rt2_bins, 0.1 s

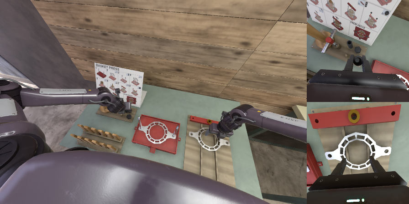R 450 -295 87, 0 0 -100, 0 -100 0, 72. L 470 312 156, 48 16 -87, 31 -95 0, 23. Base. Camera 126 19 791, 56 15 -82, 26 -97 0

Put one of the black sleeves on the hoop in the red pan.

0 128 128 128 128 128 128 89 128 110 134 128 128 119 255 128 128 128
